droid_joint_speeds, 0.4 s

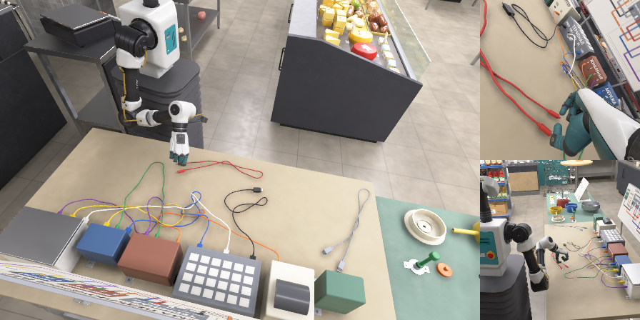R joints -8 14 127 -24 -103 46, 308 -377 42, -17 -13 -98, 59 -81 0, 9, tips 18 29 107, 18 63 108, 6 43 74, -10 40 66, -21 38 59. Torso joints 328. Base. Camera 760 -985 910, -19 63 -75, 93 37 7

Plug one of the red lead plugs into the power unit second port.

[0.12, -0.26, -0.05, -0.47, -0.12, -0.44, 0.93, 0.000, 0.000, 0.000, 0.000, 0.000, 0.000, 0.000, 0.000, 0.000, 0.000, 0.000, 0.000, -0.001, 0.003, 0.003, 0.000, 0.000, 0.000, 0.000]
